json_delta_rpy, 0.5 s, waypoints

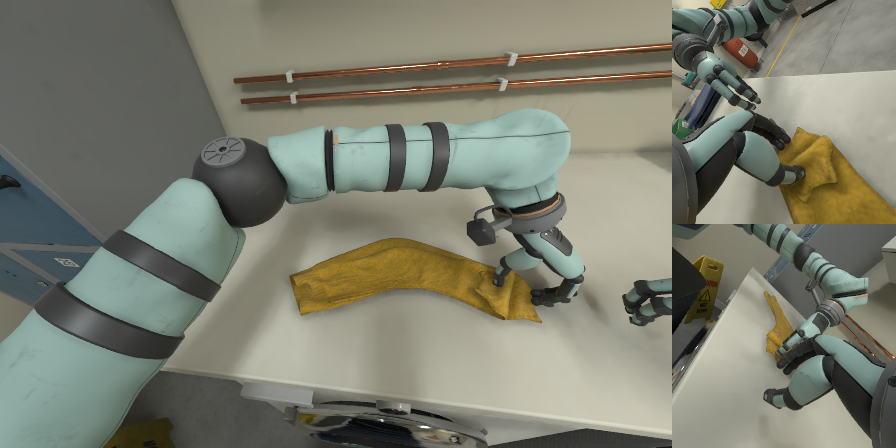R 440 -282 49, 7 23 -97, 29 92 24, 32, tips 12 17 104, 18 61 105, 3 62 105. L 481 -166 22, 3 10 -99, 30 95 10, 35, tips 13 -15 105, 18 -63 105, 4 -62 105. Base. Head 15 24. Camera 254 23 329, 70 24 -67, 24 -97 -8

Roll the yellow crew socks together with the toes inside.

{"right": {"position": {"x": -0.4, "y": -0.2, "z": -0.4}, "thumb": {"thumb_x": 0.0, "thumb_y": -0.3, "thumb_z": 0.4}, "index": {"index_x": 0.0, "index_y": 0.2, "index_z": 0.0}, "middle": {"middle_x": 0.0, "middle_y": -0.5, "middle_z": -0.7}}, "left": {"position": {"x": -0.6, "y": 0.2, "z": -5.3}, "thumb": {"thumb_x": 0.2, "thumb_y": -0.6, "thumb_z": -0.2}, "index": {"index_x": 0.0, "index_y": 0.6, "index_z": 0.3}, "middle": {"middle_x": 0.0, "middle_y": 0.1, "middle_z": 0.0}}, "base": {"forward": 0.0, "left": 0.3, "turn_left": 0.0}, "head": {"pan": 0.0, "tilt": 0.1}}
